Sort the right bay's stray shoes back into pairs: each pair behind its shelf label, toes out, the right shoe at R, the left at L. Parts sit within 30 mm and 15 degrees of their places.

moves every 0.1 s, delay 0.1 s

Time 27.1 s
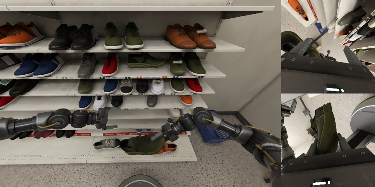C542 R522639304419551471555583494056e628600287 L463629342578546542508425566108e359574281 E500542

L466489536494473479500
L461490537494472479500
Re502497501 L468493529495478484500e496505490
Re504492503 L483496515498489492500
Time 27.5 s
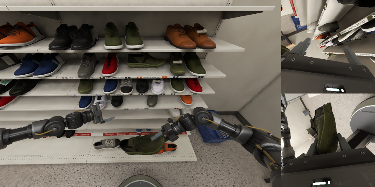C542 R522639304419551471555583494056e628600287 L450625355570531564467434568108e356578275 E500542

Re504489505
R498498500500501502500e503490504 L497500502500497498500
R487495501502502505500e499500501 L480497513498488491500
R473492502505503510500 L461493524497479483500
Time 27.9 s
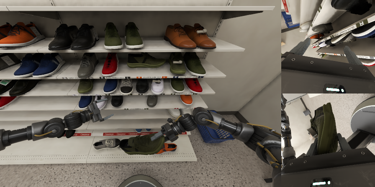C542 R521639304418550472554584494056e629596289 L446625358566528570458437565108e356578274 E500542

R455488503509505517500 L447491526497474480500
R443483505512507523500 L440491522498473479500
R437480506514510526500 L435491516500472479500
R437477508514512526500 L431492510502472479500
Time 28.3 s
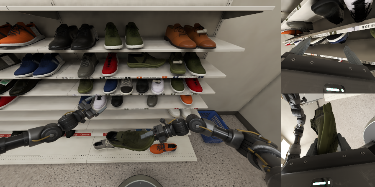C542 R502634306406531485531595503056e623605287 L425621368544515589422457546108e354581268 E500542

R441474510513515525500 L426493505504472479500e497506485
R448472514512519523500 L423493502504473479500
R457473516510523521500 L425493500504473480500
R466475517508525519500 L432495499504475482500
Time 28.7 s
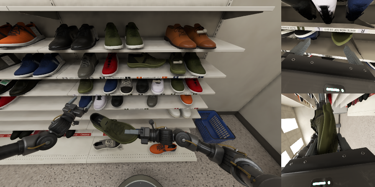C542 R479624311401500511502599517056e607624277 L395618370510503599402482510108e353583262 E500542

R476478517505527516500 L447496499504480486500
R484483518502529513500 L464497499502487491500
R493489518499530510500 L483498499501493496500
R500496516496530507500
